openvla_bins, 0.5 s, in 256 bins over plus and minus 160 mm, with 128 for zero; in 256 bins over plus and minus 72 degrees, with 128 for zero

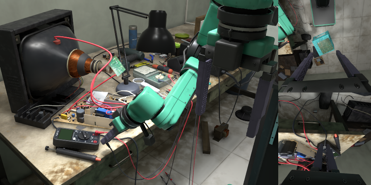R -101 146 847, -53 53 66, -65 25 -72, 10. L 139 40 441, -1 88 47, 73 33 -60, 80. Camera 588, 1 -88 -47

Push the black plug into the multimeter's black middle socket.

106 109 146 92 164 126 1 128 128 128 128 128 128 255
